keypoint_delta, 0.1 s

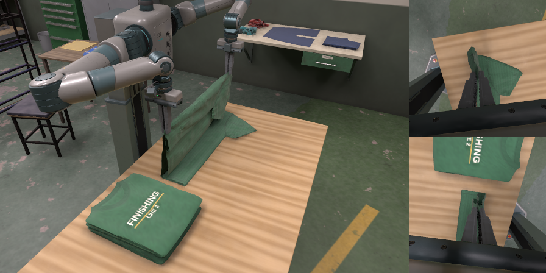R -138 621 940, 1 100 0, -90 0 44, 5. L 134 622 1502, 0 100 0, 90 0 -44, 7. Base. Camera 872, 1 57 82, 100 -1 0

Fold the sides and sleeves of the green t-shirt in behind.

R500500500504500498496500502 L500500500496500503504500499
